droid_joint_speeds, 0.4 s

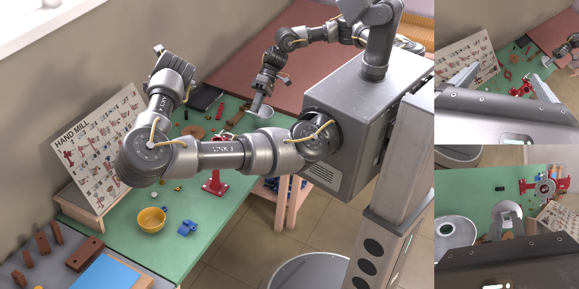R joints 75 40 -90 91 -51 27 129, 510 -127 824, -18 73 -66, -18 63 75, 21. L joints 122 67 -94 131 -59 1 -55, 511 272 1116, 60 -45 -66, -60 -80 0, 110. Torso joints 666. Base. Camera -385 1024 1908, 52 -55 -65, -73 -69 0

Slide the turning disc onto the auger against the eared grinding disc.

[-0.44, -0.08, 0.26, -0.07, 0.40, 0.28, 0.02, 0.92, 0.00, 0.00, 0.00, 0.00, 0.00, 0.00, 0.00, 0.00, 0.000, 0.000, 0.000, 0.000]
